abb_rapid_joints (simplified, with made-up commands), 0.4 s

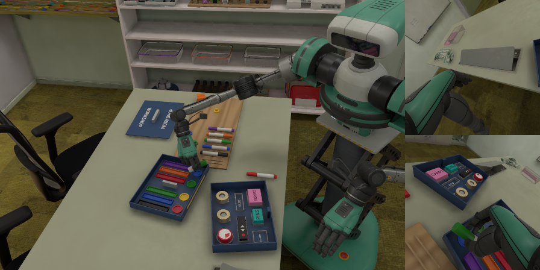R joints 52 44 -30 54 89 -84 -65, 551 -357 69, -16 9 -98, 50 87 0, 16, tips 15 30 124, 24 61 126, 6 60 125, -10 40 60, -21 40 54. L joints 71 68 -56 109 61 -72 39, 552 294 246, 1 0 -100, -100 0 -1, 96, tips 15 12 123, 21 -106 124, 4 -106 125, -13 -107 122, -28 -104 102. Torso joints 248. Base. Camera 1216 642 1196, -45 -63 -63, -78 62 -6
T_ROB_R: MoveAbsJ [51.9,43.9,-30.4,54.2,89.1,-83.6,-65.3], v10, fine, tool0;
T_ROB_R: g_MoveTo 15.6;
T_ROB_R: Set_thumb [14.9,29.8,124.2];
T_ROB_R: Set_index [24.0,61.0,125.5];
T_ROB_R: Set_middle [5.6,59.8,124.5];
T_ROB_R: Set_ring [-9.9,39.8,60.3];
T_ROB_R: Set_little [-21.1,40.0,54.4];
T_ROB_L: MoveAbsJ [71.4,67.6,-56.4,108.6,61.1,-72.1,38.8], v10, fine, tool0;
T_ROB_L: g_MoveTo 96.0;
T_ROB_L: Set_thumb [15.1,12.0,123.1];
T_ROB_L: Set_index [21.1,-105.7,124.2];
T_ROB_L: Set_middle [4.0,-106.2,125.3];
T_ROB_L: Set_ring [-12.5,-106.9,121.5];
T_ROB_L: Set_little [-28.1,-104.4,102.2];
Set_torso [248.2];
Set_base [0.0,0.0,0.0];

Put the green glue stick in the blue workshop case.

T_ROB_R: MoveAbsJ [42.6,51.7,-28.7,75.8,87.5,-71.6,-42.7], v300, fine, tool0;
T_ROB_R: g_MoveTo 0.6;
T_ROB_R: Set_thumb [16.3,43.9,120.3];
T_ROB_R: Set_index [22.6,52.5,122.7];
T_ROB_R: Set_middle [5.4,54.3,122.3];
T_ROB_R: Set_ring [-9.9,41.0,57.5];
T_ROB_R: Set_little [-21.1,40.7,52.1];
T_ROB_L: MoveAbsJ [71.3,67.6,-56.4,108.6,61.1,-72.0,38.8], v10, fine, tool0;
